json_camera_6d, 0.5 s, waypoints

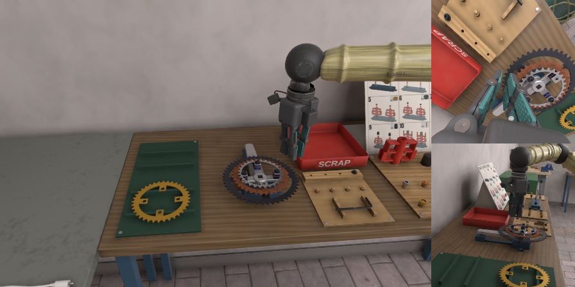R 204 15 788, 2 84 54, -85 30 -43, 15. Camera 558, -2 -84 -55
{"arm": {"position": [0.204, 0.015, 0.788], "rotation": [0.520, 0.457, -0.722, -0.854, 0.297, -0.427], "gripper": 0.015}}

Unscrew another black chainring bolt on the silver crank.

{"arm": {"position": [0.135, 0.021, 0.780], "rotation": [-0.445, 0.494, -0.747, -0.896, -0.232, 0.380], "gripper": 0.015}}
